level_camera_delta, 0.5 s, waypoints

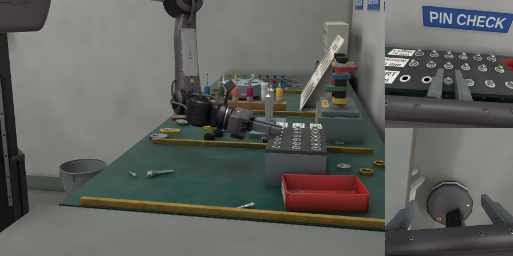R -489 307 808, 0 100 0, -99 0 -13, 110. L 214 302 1246, 95 20 -22, -23 1 -97, 18. Base. Camera 1311, 0 23 97, 100 1 0

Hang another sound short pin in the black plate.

R500500500 L475488495515502515500 B500500500
